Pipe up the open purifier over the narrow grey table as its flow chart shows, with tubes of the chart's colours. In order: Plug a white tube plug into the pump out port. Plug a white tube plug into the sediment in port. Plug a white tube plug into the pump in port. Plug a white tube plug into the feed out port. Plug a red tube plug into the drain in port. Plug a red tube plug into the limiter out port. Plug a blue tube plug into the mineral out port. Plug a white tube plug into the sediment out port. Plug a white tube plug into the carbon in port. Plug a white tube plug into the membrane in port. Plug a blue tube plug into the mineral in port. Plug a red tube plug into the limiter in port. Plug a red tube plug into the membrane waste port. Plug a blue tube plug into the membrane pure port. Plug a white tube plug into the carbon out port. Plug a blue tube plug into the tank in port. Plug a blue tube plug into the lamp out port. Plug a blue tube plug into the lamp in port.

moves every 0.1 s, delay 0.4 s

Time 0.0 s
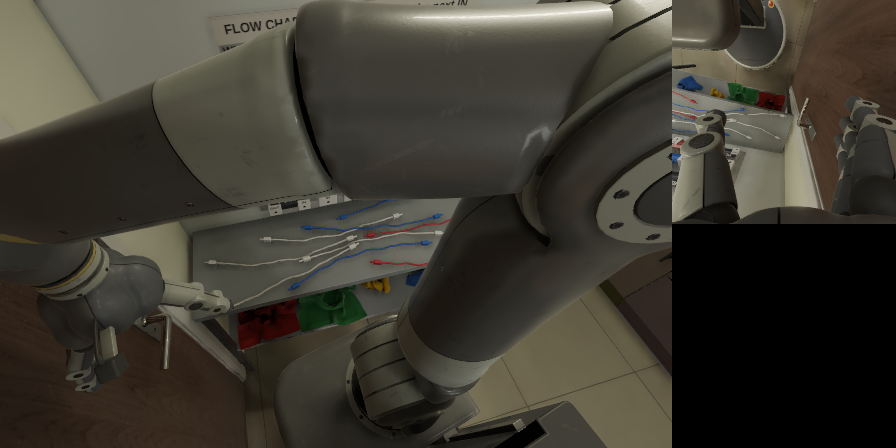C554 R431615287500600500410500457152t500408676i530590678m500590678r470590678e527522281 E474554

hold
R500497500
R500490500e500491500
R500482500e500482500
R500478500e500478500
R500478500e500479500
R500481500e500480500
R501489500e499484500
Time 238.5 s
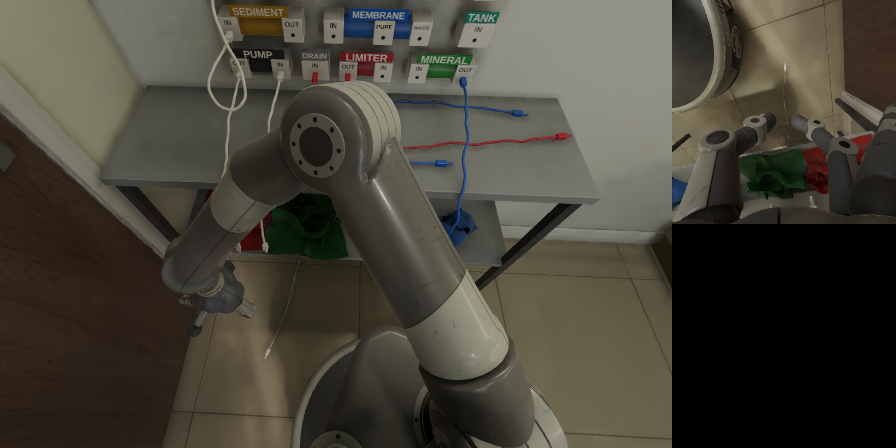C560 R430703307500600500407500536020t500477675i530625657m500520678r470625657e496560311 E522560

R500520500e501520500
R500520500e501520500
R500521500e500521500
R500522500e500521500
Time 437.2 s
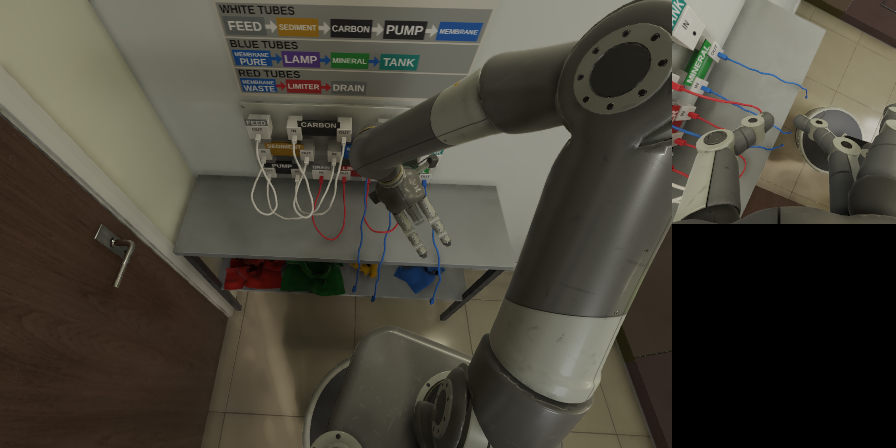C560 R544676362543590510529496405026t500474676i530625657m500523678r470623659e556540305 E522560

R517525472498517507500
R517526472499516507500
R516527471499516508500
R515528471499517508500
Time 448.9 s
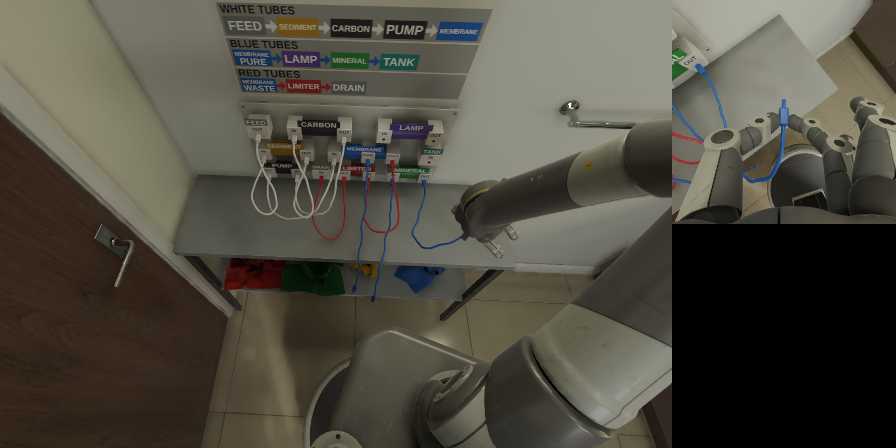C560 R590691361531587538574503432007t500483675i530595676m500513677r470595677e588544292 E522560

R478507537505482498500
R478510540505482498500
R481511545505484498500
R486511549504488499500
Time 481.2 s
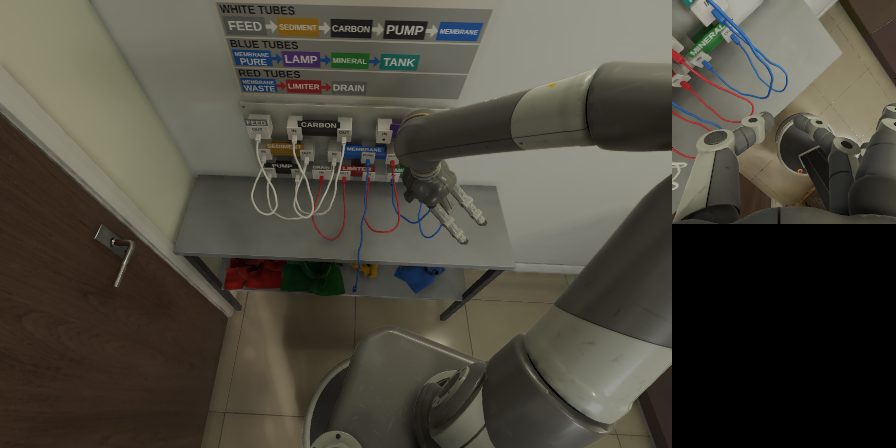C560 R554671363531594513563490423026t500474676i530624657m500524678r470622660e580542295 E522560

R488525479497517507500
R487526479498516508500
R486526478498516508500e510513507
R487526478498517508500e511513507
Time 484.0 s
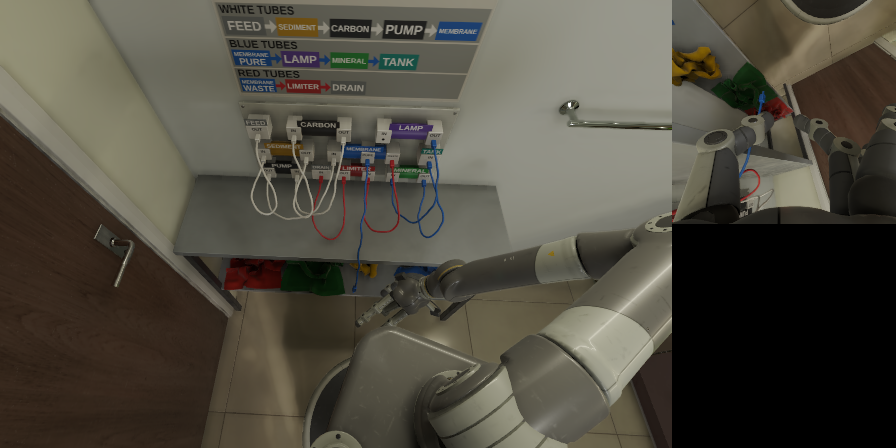C560 R531747327445583512447476419026t500474676i530624657m500524678r470623659e622607300 E522560

R483531513502504505500
R486519509501502502500
R490510505
R495504503
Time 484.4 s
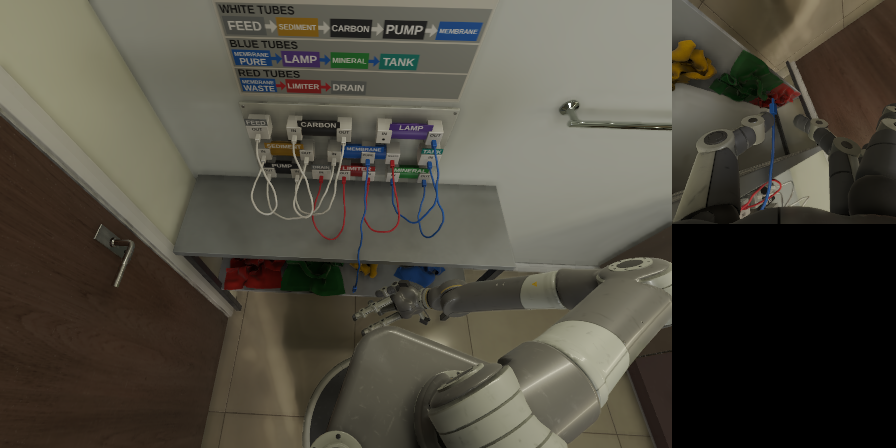C560 R528767333431569523443467425026t500474676i530624657m500524678r470623659e624634294 E522560

R498501502
hold
R500500500
R500500500500501500500
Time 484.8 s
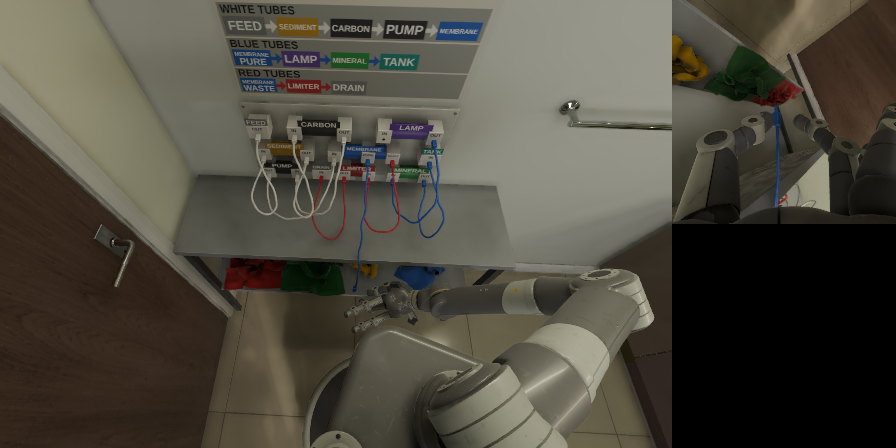C560 R522775336429566525442466426026t500474676i530624657m500524678r470623659e620647294 E522560

hold
R500500500
R500501501501498500500
R499502504503495500500
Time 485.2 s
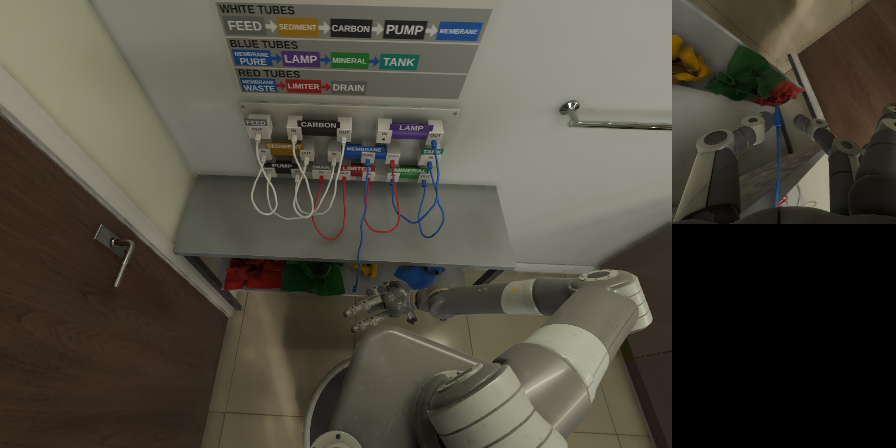C560 R522775337429566526442467426026t500474676i530624657m500524678r470623659e620648294 E522560

R497502508505492501500
R495503511507488502500
R494505513508485502500
R491505514509485502500
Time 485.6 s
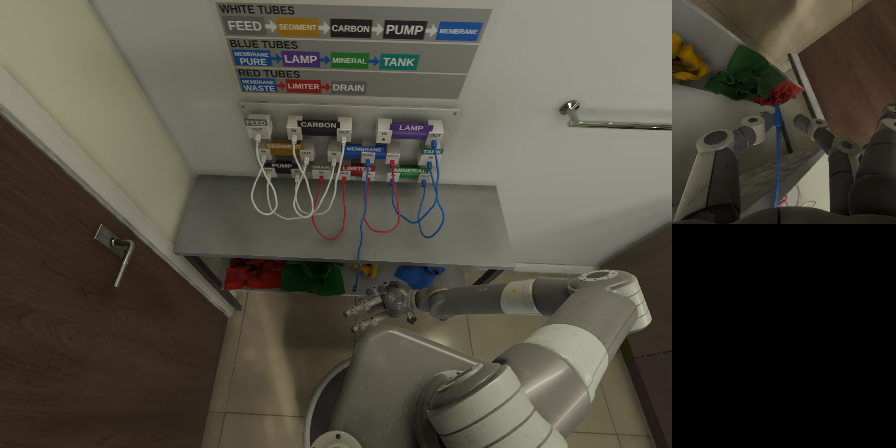C560 R522775337429565526443467425026t500474676i530624657m500524678r470623659e620648294 E522560

R489503512507489502500
R488501508503494501500
R489499505e494503504
R492499503
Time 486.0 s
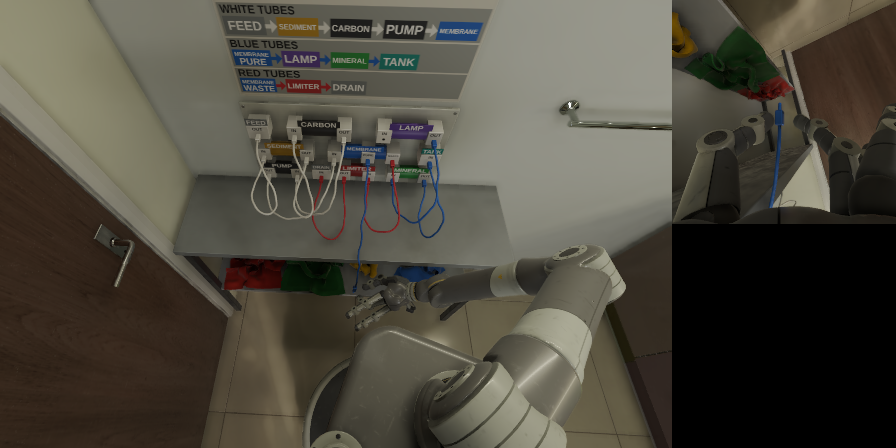C560 R519777342423561518460475412026t500474676i530624657m500524678r470623659e612646306 E522560

R496499502t500505500m500495500r500502498
hold
Rt500505500m500495500
R500500500500500499500t500505500m500495500
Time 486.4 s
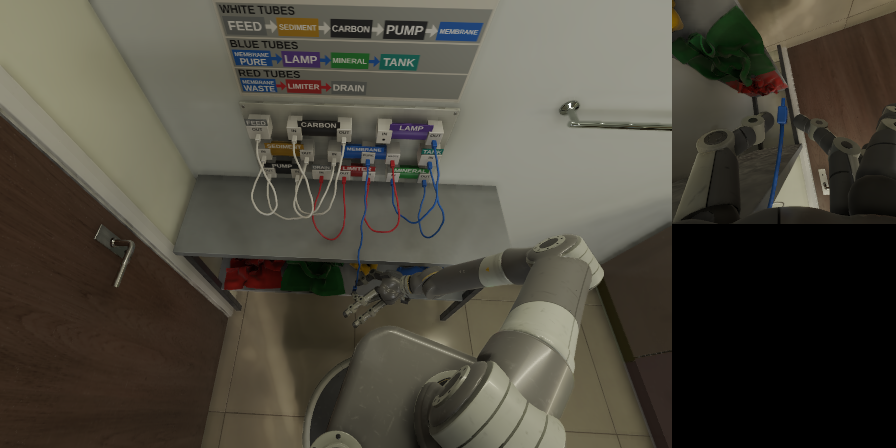C560 R515778345421559514468479408026t500474676i530624657m500524678r470623659e606648312 E522560

Rt500505500m500495500
Rt500505500m500495500
Rt500501500m500499500
Rt500508497i500498501m500486494r500501499
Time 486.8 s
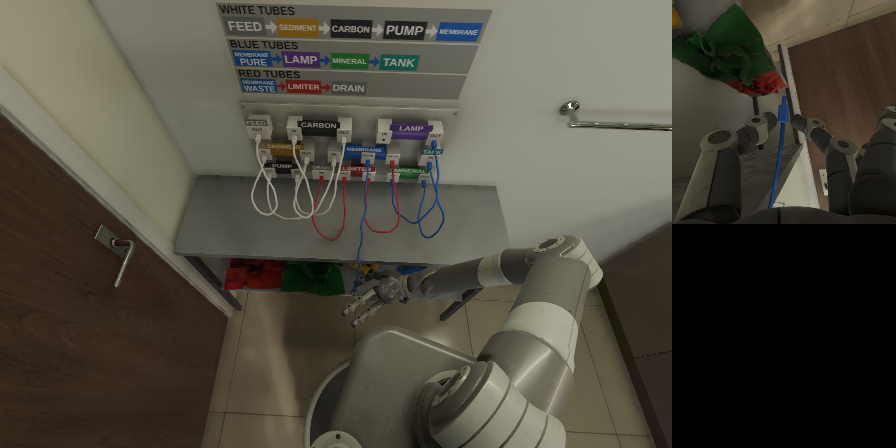C560 R514777346421559515467479408018t500478676i530624657m500519678r470622659e606648312 E522560

Rt500516493i500495504m500473487r500497502
Rt500523489i500493506m500465481r500494505
Rt500522489i500492506r500492506
R501497499500500498500t500522489i500492506m500466481r500494504
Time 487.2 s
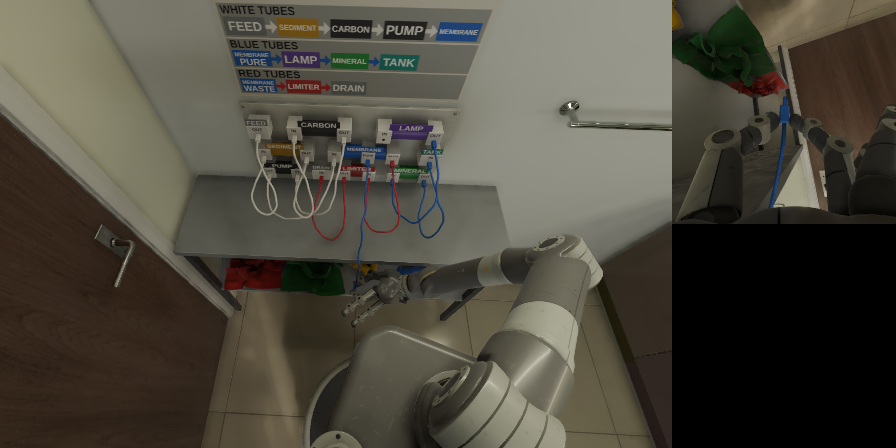C560 R514777346421560515467479408011t500482676i530624657m500517679r470622659e605648312 E522560

R503493496500500494500i500492506r500496503
R505487493500500489500t500521490i500492505r500499501
R508481490500500485500i500492505m500465481
R509477487500500482500i500492505
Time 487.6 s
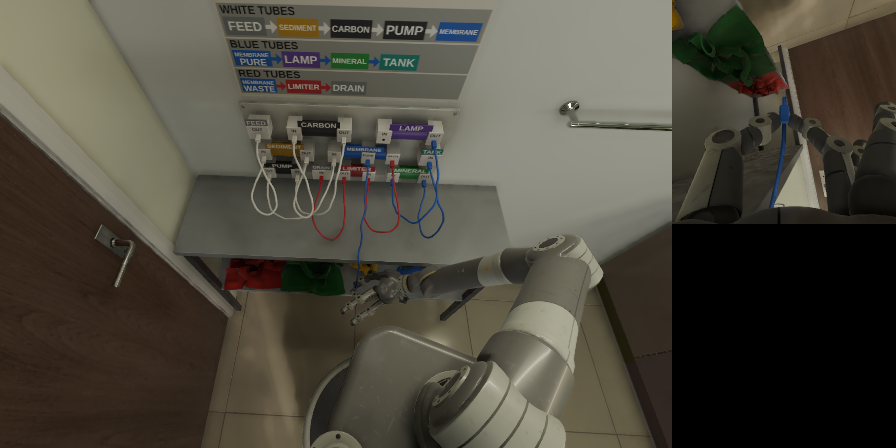C560 R514777346422560515467479408007t500484675i530616664m500514678r470612668e605648312 E522560

R510476487499501481500i500492505
R510476488499501481500i500492505r500499500
R509475488499500481500
R509472490499499481500
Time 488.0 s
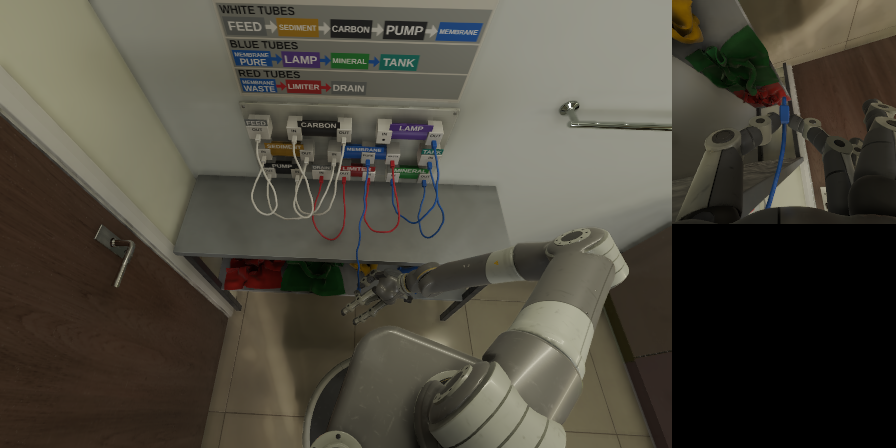C560 R517771342434574515463486408007t500484675i530607670m500514678r470608670e610639311 E522560

R510468492498498481500i500499500r500495503
R510464495497495482500i500500499r500493504
R509461498497492483500
R508458501497490484500i500498501e455431527
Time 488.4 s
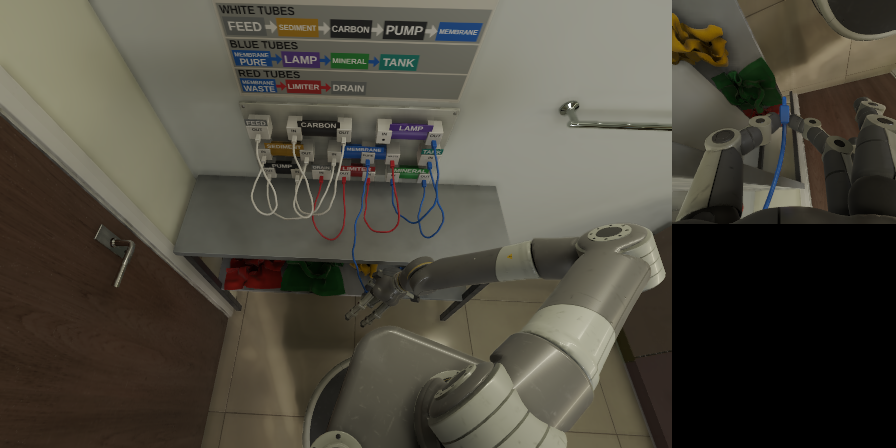C560 R522760337458590514460496408007t500484675i530599675m500514678r470607671e616628307 E522560

R508457503497487486500e454432517
R508456505496485489500i500497501r500498501e456433507
R507456508496484491500e461440498
R506458509497483492500e472450491
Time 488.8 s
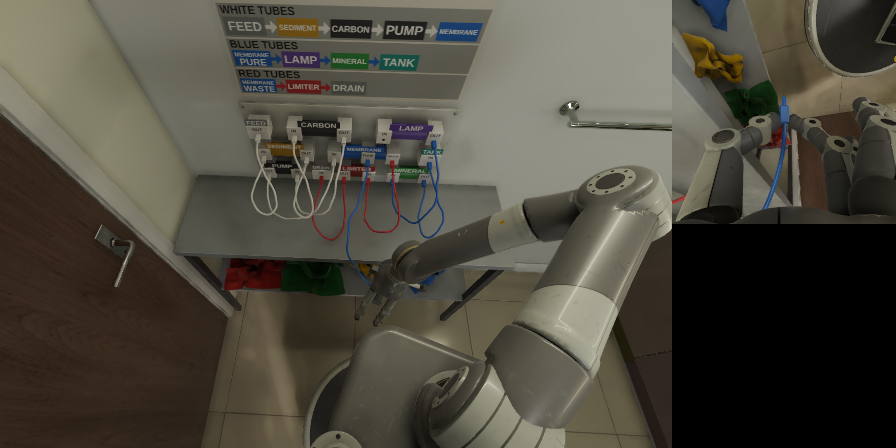C560 R527744334482598509469503405007t500484675i530598675m500514678r470601674e605605318 E522560

R505458510497483492500e480460487
R505459510498483492500e486466485
R505460510498483492500e489470484
R504460511499483492500e490473484
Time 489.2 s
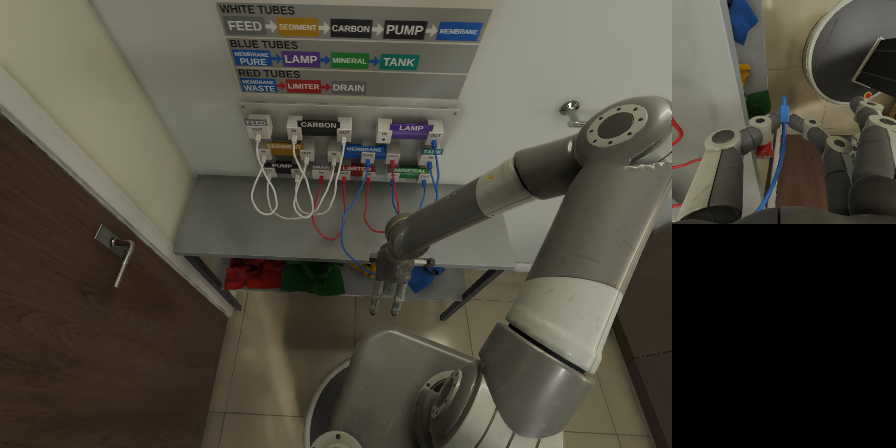C560 R531727336496600503489502401007t500484675i530595676m500514678r470599675e588576321 E522560

R503461513500483492500
R503464514501483492500
R501465515501483493500
R500467516502483493500
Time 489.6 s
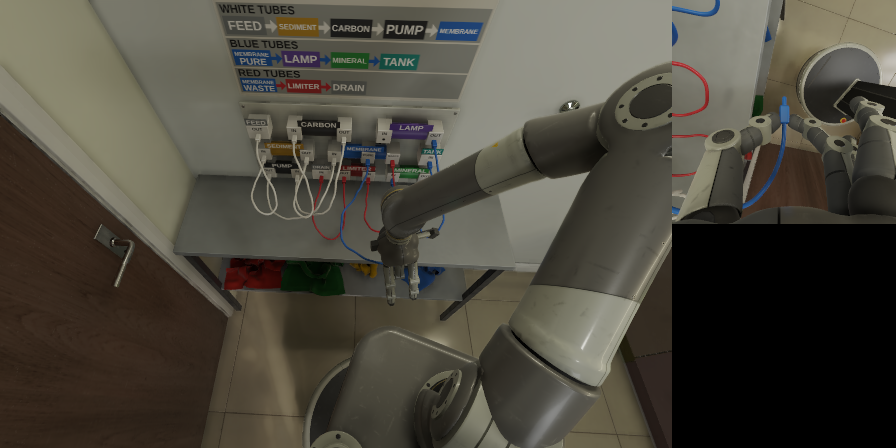C560 R535706340509600500518498402007t500484675i530595676m500514678r470599675e582560314 E522560

R499469516503483492500e491485488
R498471517503483492500
R497473519504483493500
R496475520505483494500
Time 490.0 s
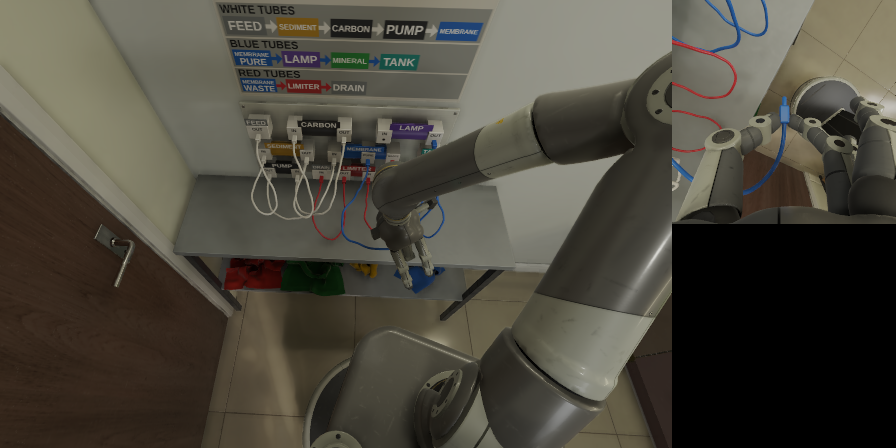C560 R536692345519598505540496409007t500484675i530595676m500514678r470599675e577549307 E522560

R496477521506483494500
R495480524507483495500
R495483526507484495500
R495487527507484496500e504501500
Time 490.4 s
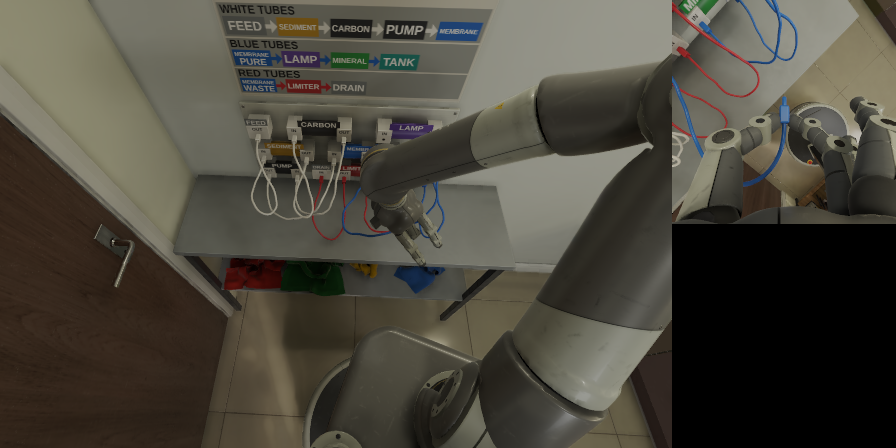C560 R535679352528595516563495422007t500484675i530595676m500514678r470599675e573543301 E522560

R495491529507483497500e508505503
R496496532508483497500e510509506
R495501535509483498500
R495505539509483499500
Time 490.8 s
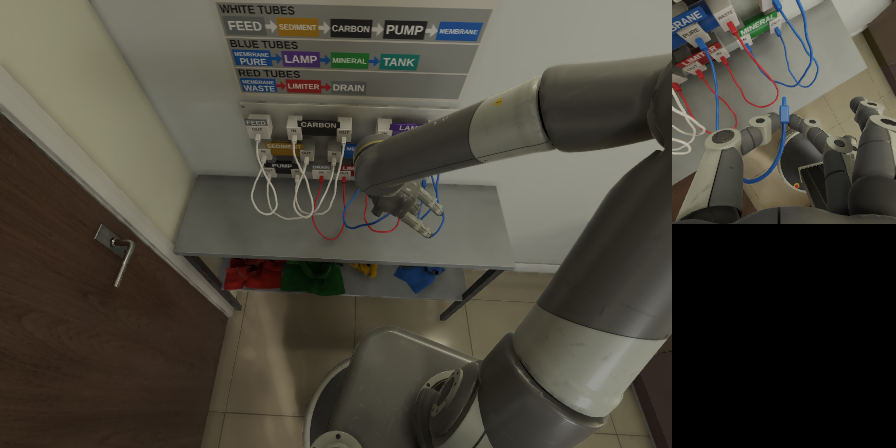C560 R533669365529589534582495443007t500484675i530595676m500514678r470599675e571539298 E522560

R496508544509484500500e520524517
R497510547508485501500e522530520
R498511550506488501500e519532521
R500510547505492501500e512529520
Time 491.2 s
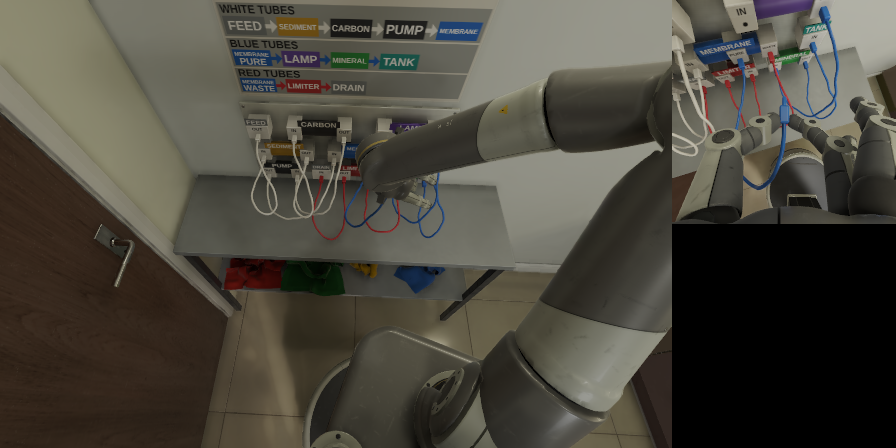C560 R531668380522583551594496466007t500484675i530595676m500514678r470599675e575543301 E522560

R500508538e506523516
R501505526
R501503514
R501502507
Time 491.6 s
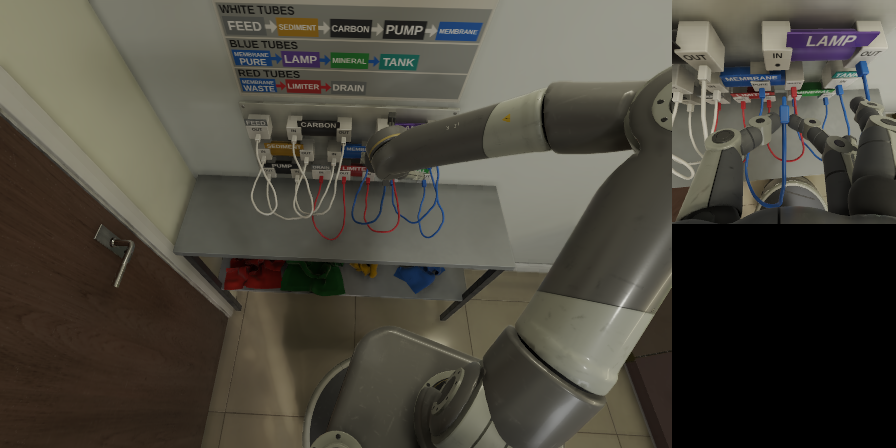C560 R529671399511578561599498484007t500484675i530595676m500514678r470599675e583555310 E522560

R500501502
hold
hold
R500500500
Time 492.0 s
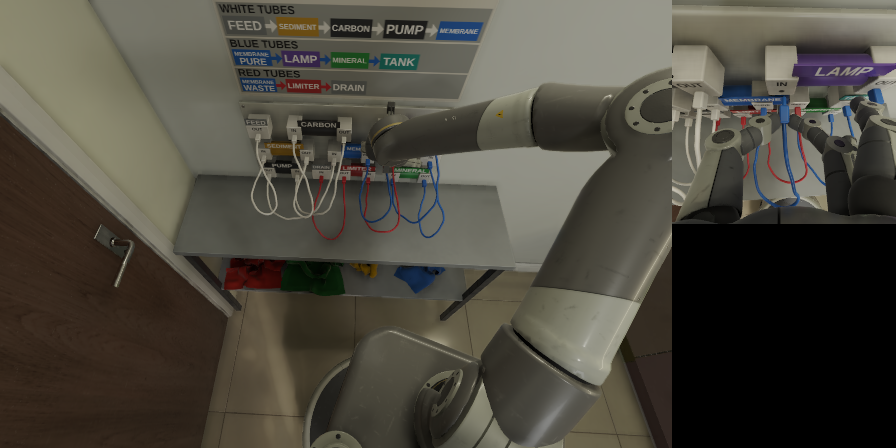C560 R530673412509577563599499487007t500484675i530595676m500514678r470599675e584562315 E522560

R500500500500499500500
hold
hold
hold
hold
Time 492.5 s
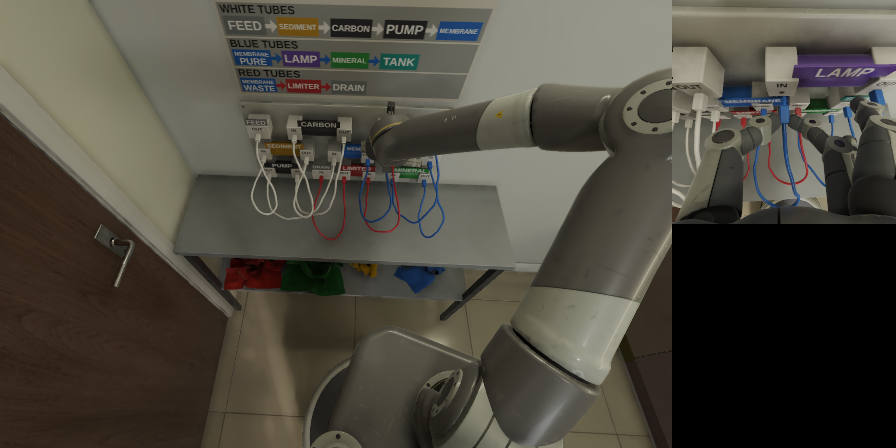C560 R530674412508577564599500487007t500484675i530595676m500514678r470599675e584563315 E522560

R499502502500501500500t500520491m500464480r500498500
R497504503500502500500
R498503504500502500500
R500500505r500498501
R501499506
R501500506
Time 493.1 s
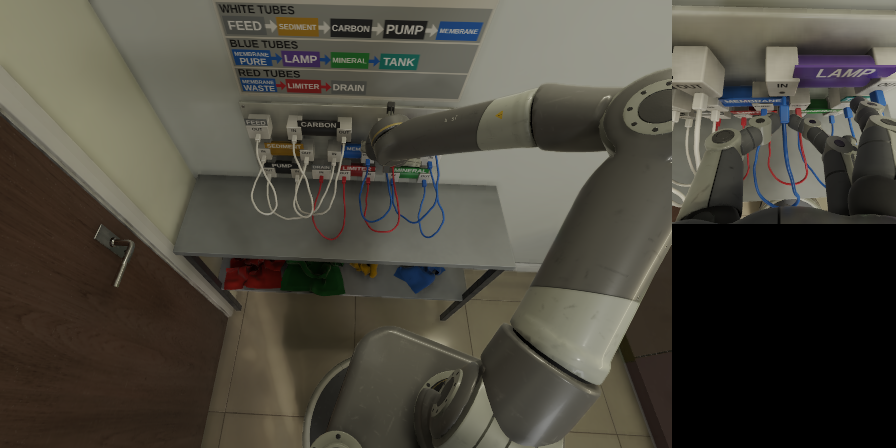C560 R530674412508577564599500488007t500484675i530595676m500514678r470599675e584563316 E522560

R500500504
hold
hold
hold
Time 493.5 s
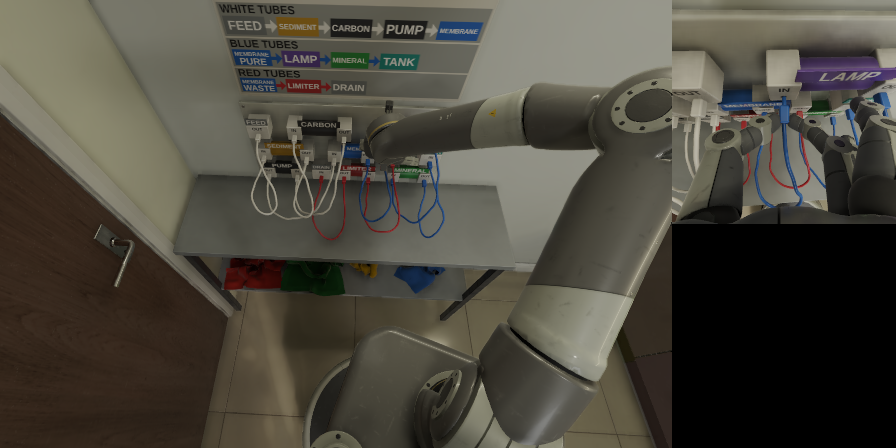C560 R529675415510577563599500486007t500484675i530595676m500514678r470596676e582564317 E522560

R501500501507500499500
R501501500513500498500e506509503
R501501499515500498500
R501500500516500498500
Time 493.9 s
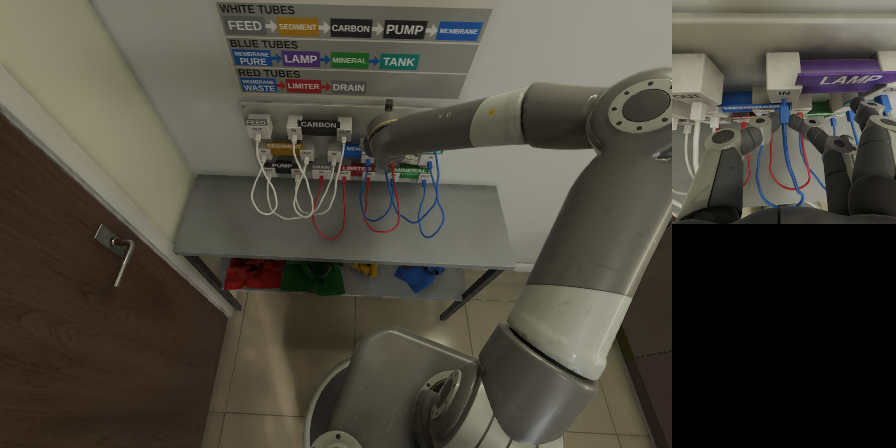C560 R529675416510577563599500486007t500484675i530595676m500514678r470595676e582564318 E522560

R500499500516500498500
R500499500516500498500
R500500501516500498500
R500500501515500498500
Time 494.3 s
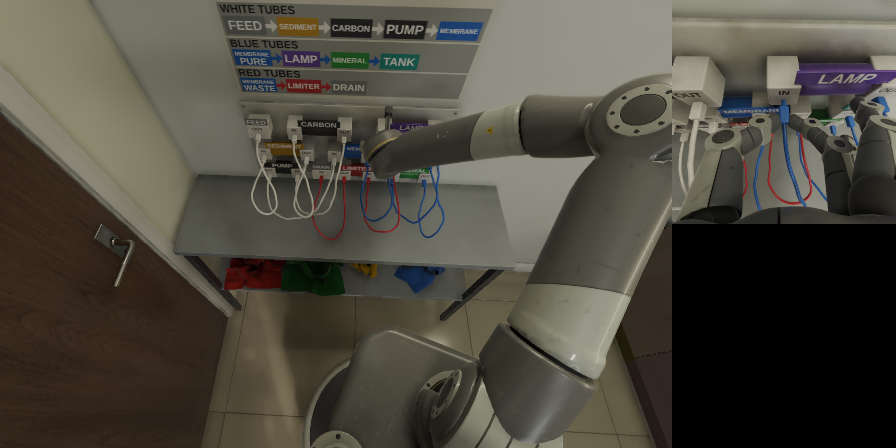C560 R529675415511566574599499486007t500484675i530595676m500514678r470595676e584568319 E522560

R500499503509500499500
R500498506
R500497507
R500498509
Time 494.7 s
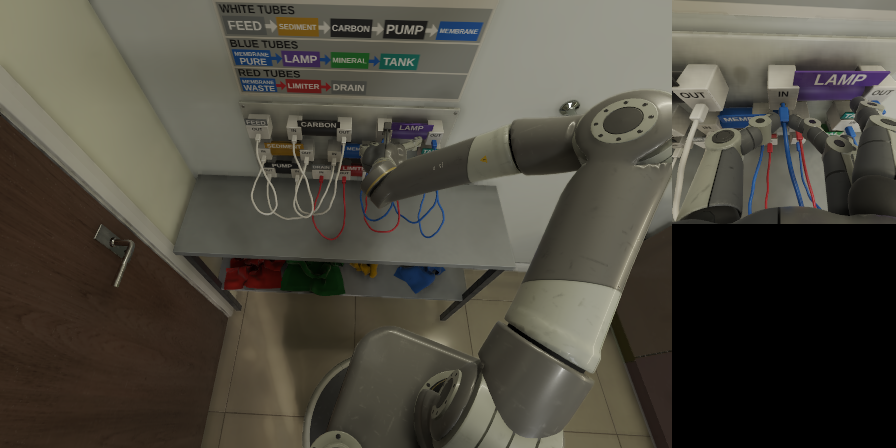C560 R529675415513548587599500486007t500484675i530595676m500514678r470595676e586576322 E522560

R500500509
R501499508
R501500509
R501500510
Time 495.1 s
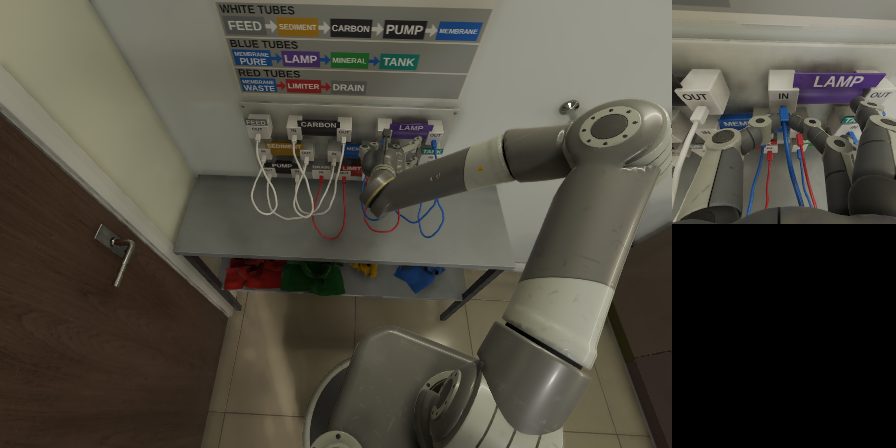C560 R529675416513541590599500486007t500484675i530595676m500514678r470595676e586580324 E522560

R501498510t500521490m500466482
R501496509
R501495507
R500494507
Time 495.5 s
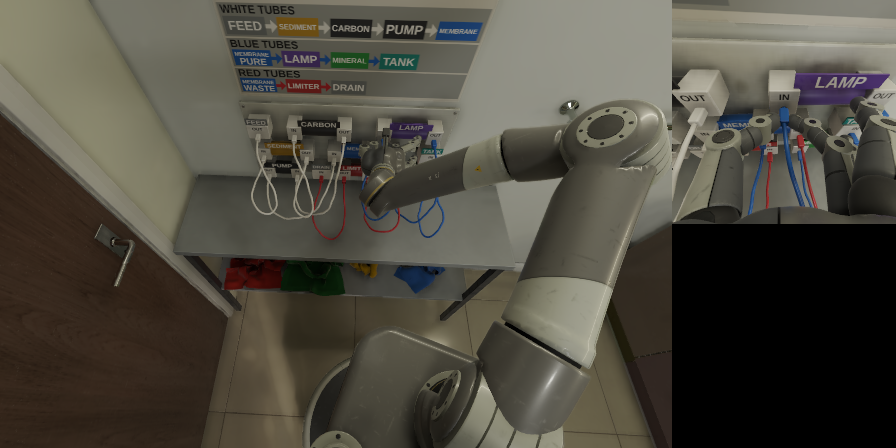C560 R529676417513541590599500486007t500484675i530595676m500514677r470595676e586580325 E522560

R500495507
R500497507e502503501
R500498503e502503501
R500498500e501501500
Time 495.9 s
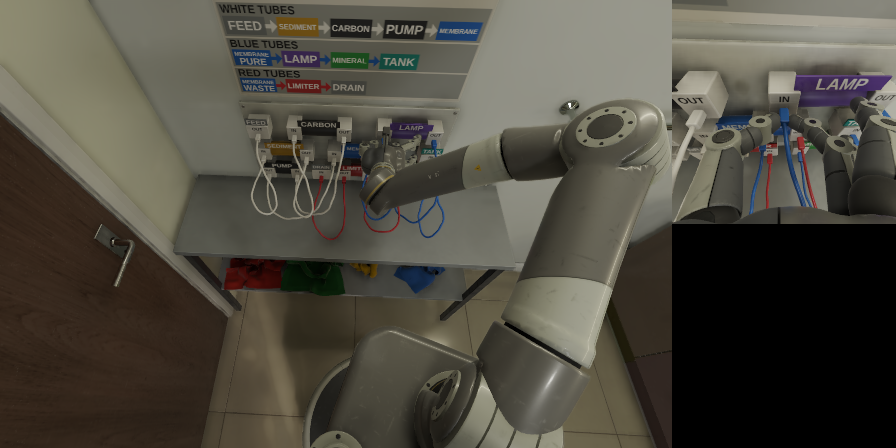C560 R529676418513541590599500486007t500484675i530595676m500514677r470595676e586580325 E522560

R500498500e501499499
R500498500
hold
hold
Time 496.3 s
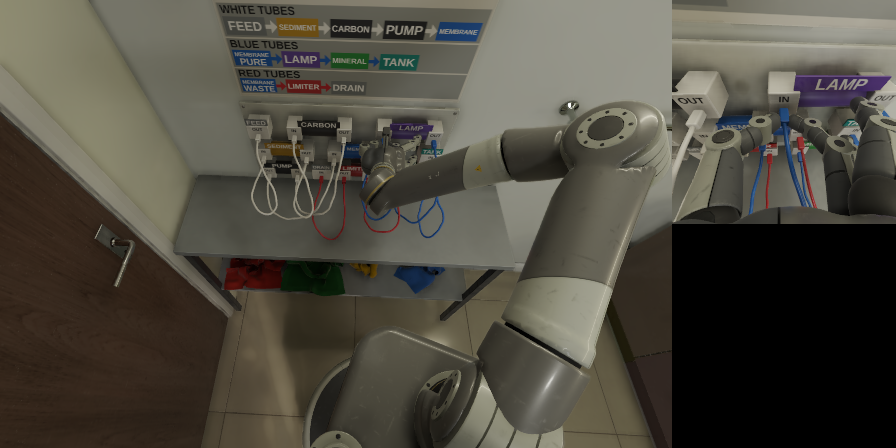C560 R529676418513541590599500486007t500484675i530595676m500514678r470595676e586581325 E522560

R500498498
R500498496
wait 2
Rt500511495m500482492
Rt500501500m500499500
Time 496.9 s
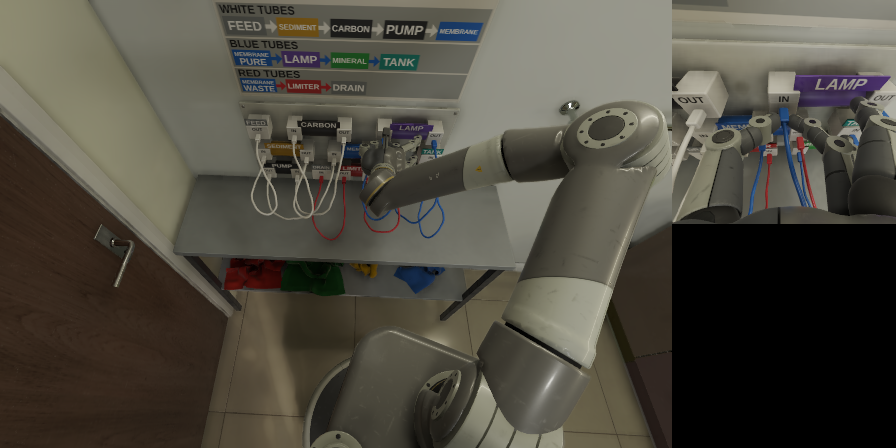C560 R530676417513541590599500486007t500484675i530595676m500514678r470595676e587581324 E522560

Rt500498500m500501500
R499499497t500498500m500502500
Rt500497499m500503499
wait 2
Rt500499500
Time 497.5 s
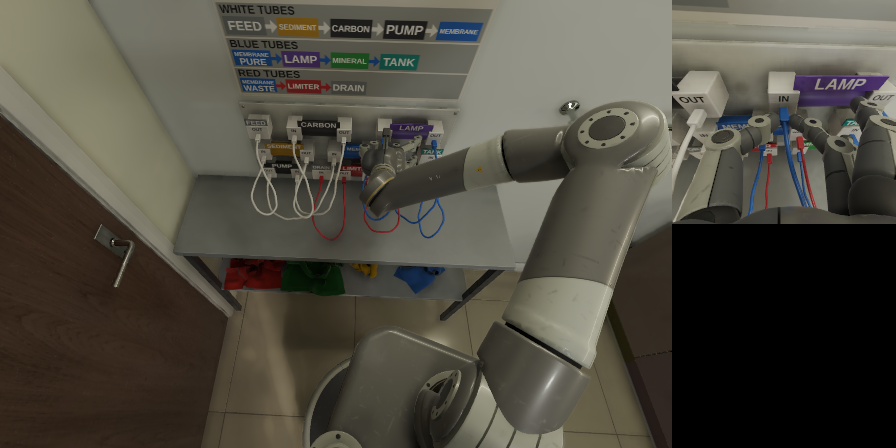C560 R530676417513541590599500486010t500483675i530595676m500516679r470595676e587581324 E522560

Rt500499501i500514493m500501500r500514492
Rt500498501i500517491r500520489
Ri500520488m500501500r500520488
Ri500517488r500517488
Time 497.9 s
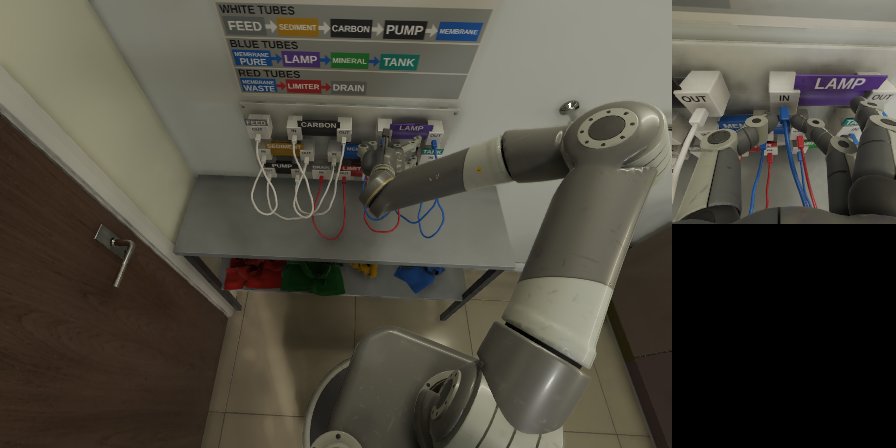C560 R529675417513540591599500486016t500480675i530595676m500519678r470595676e587581324 E522560

Ri500513490r500511491
R500497497499500500500i500509493
R500493492r500504497
R500487484498500500500r500502498
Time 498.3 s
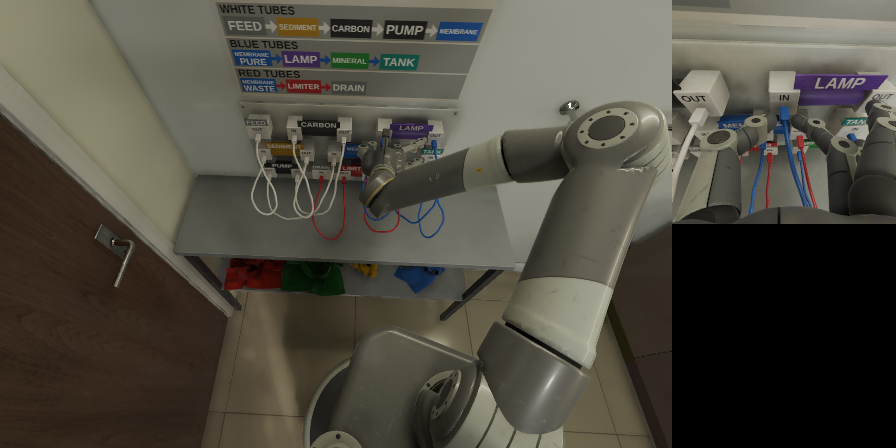C560 R529675417513540591599500486018t500478675i530613666m500520678r470614665e587581324 E522560

R499481476496500501500
R501474471493502501500e501464478
R505467469491505501500
R512468472490510502500
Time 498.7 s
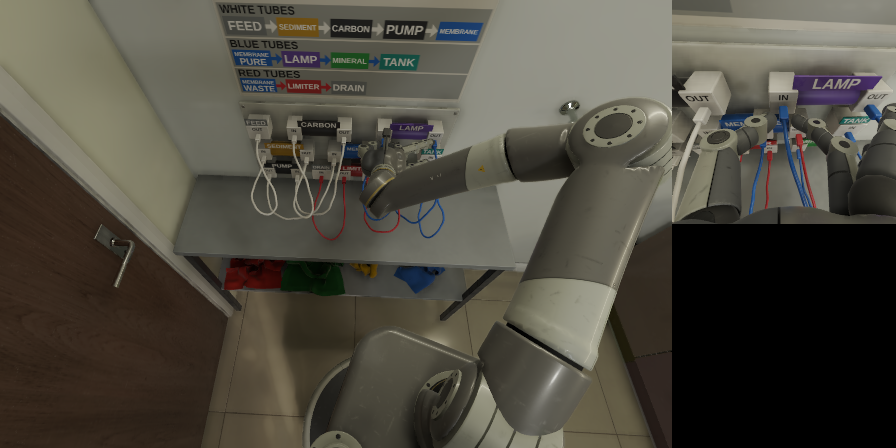C560 R529673414513542590599500486019t500478676i530624657m500520678r470624658e587579323 E522560

R519473478490514502500
R527477483490514502500t500499500m500501500e494465468
R538478484489511502500e504470460
R547480485489507502500t500496500m500504500e504467452
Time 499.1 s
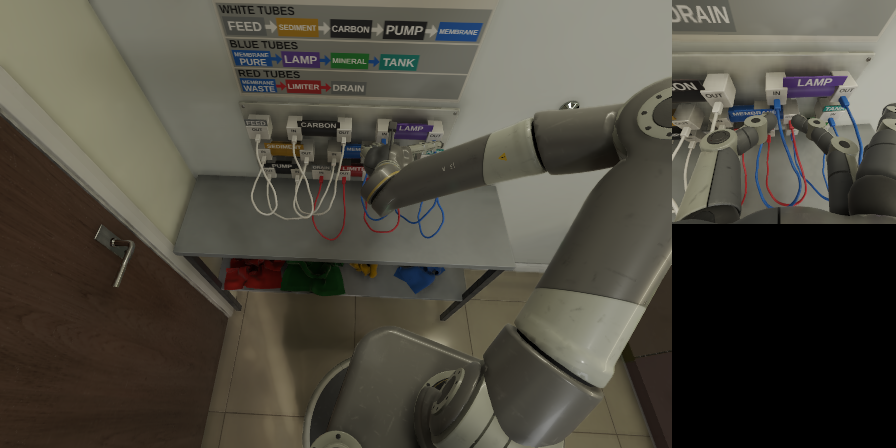C560 R530663403515550586598500482019t500478676i530624657m500520678r470624657e587563314 E522560

R551484486490502502500e501468449
R551490486492497502500t500494500m500505500e499472449
R551496484494494501500e491474452
R550501482497492501500t500494500m500505500e487478459
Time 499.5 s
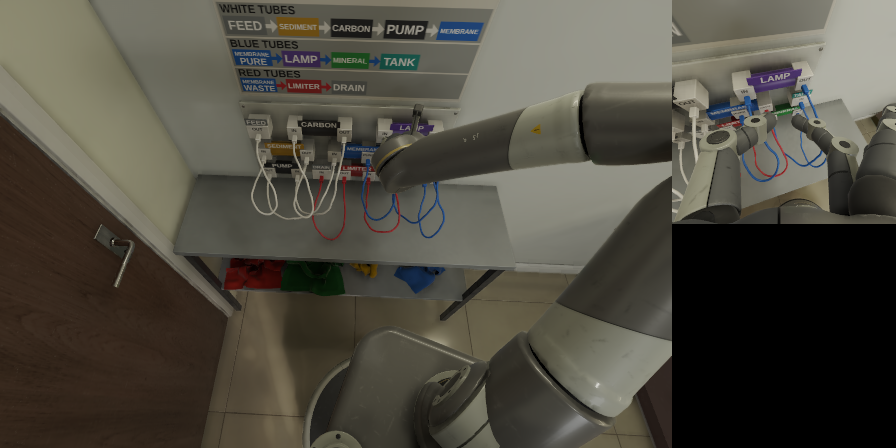C560 R545651393529564571593499464020t500477676i530624657m500521678r470624657e585547298 E522560

R545506481499490501500t500496500e493486467
R540510480500489501500t500495500m500506500e507496473
R533511482501490501500t500496500m500504500
R525509486501493501500t500494500m500505500
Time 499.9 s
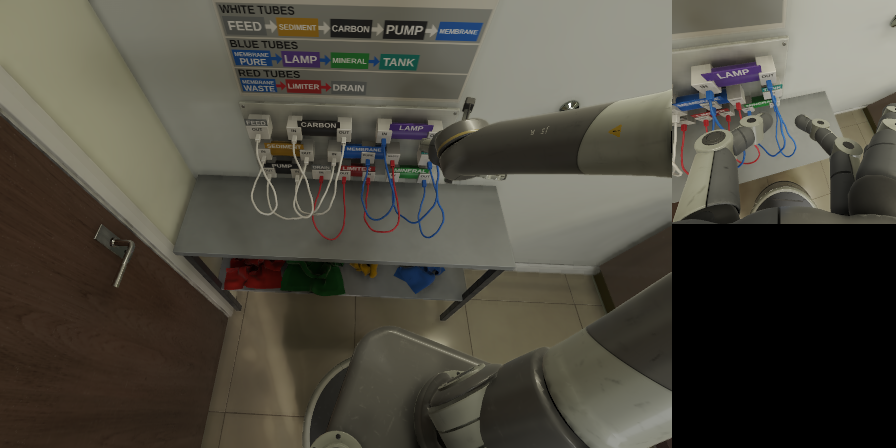C560 R567648386524572566595497469030t500472676i530624657m500526678r470624657e583534276 E522560

R515506491501495501500t500496500
R507503496501497501500
R502501499
R501501500m500501500
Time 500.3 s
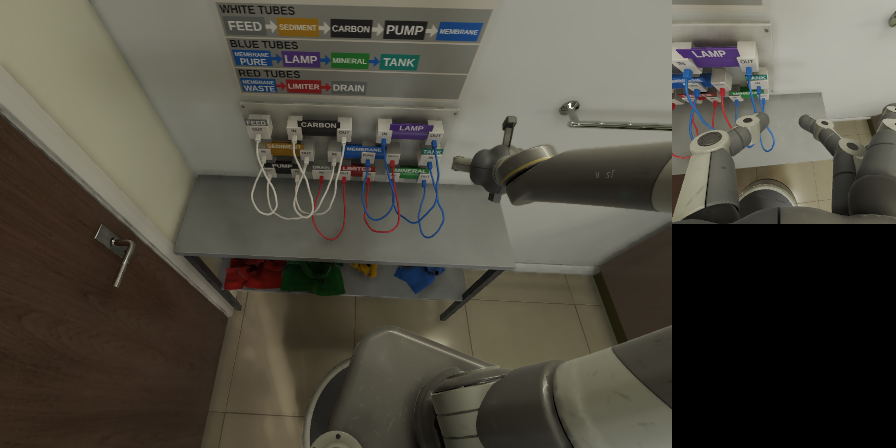C560 R582652379513572569598498483040t500467676i530624657m500531678r470624657e587532263 E522560

hold
hold
hold
hold
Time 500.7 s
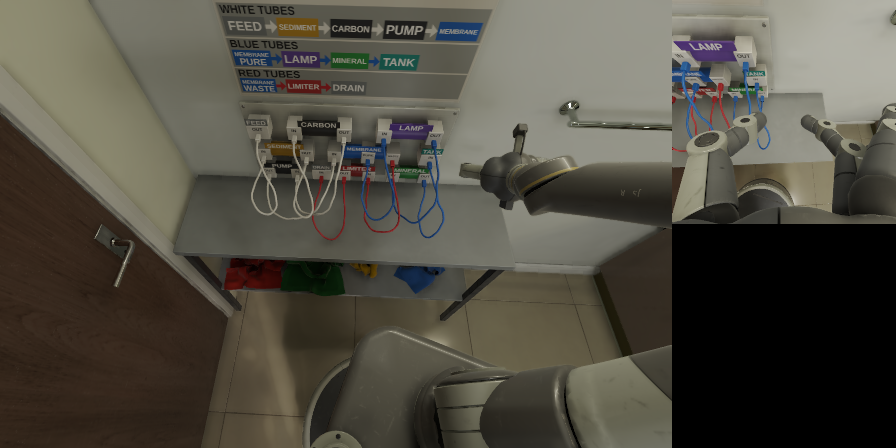C560 R586654376509571570599500488047t500464676i530624657m500534678r470624657e594535259 E522560

hold
hold
hold
hold
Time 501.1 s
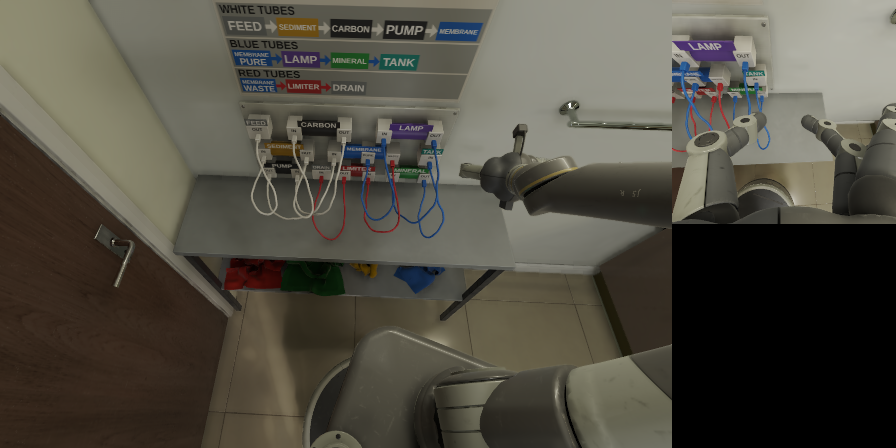C560 R587654376509571570599500487047t500464676i530624657m500534678r470624657e594535259 E522560

hold
hold
hold
hold
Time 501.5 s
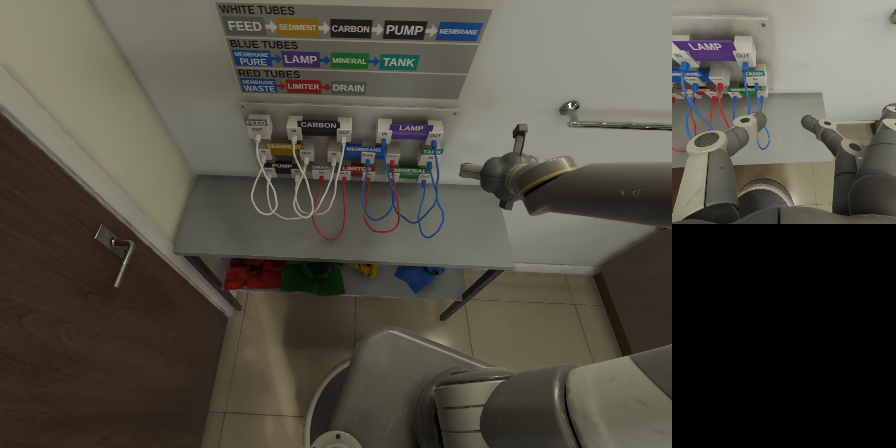C560 R587654376509571570599500487047t500464676i530624657m500535678r470624657e594535259 E522560

done
